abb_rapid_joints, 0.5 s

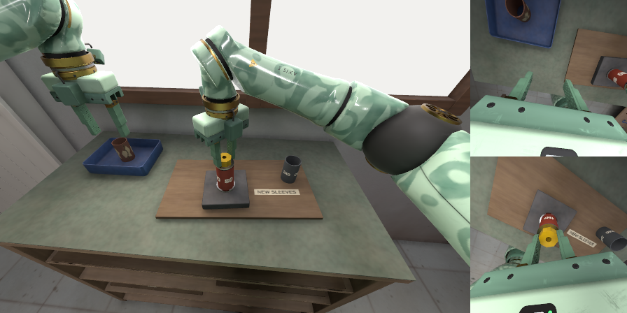R joints 111 -3 -77 71 -137 130 159, 534 66 141, 0 0 -100, 74 -67 0, 33. L joints 126 57 -87 95 156 -139 94, 532 332 204, 0 0 -100, 0 -100 0, 62. Torso joints 174. Base. Head 6 41. Camera 228 9 414, 75 8 -66, 10 -99 0
T_ROB_R: MoveAbsJ [111.4,-3.2,-77.0,70.7,-137.0,130.4,159.3], vmax, fine, tool0;
T_ROB_R: g_MoveTo 32.7;
T_ROB_L: MoveAbsJ [126.3,56.5,-87.2,94.8,155.7,-138.6,93.6], vmax, fine, tool0;
T_ROB_L: g_MoveTo 61.9;
Set_torso [174.5];
Set_base [0.0,0.0,0.0];
Set_head [5.9,40.9];

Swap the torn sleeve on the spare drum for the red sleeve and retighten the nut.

T_ROB_R: MoveAbsJ [112.2,-3.1,-78.5,70.6,-134.6,128.5,149.6], vmax, fine, tool0;
T_ROB_R: g_MoveTo 42.7;
Set_base [0.2,0.1,0.0];
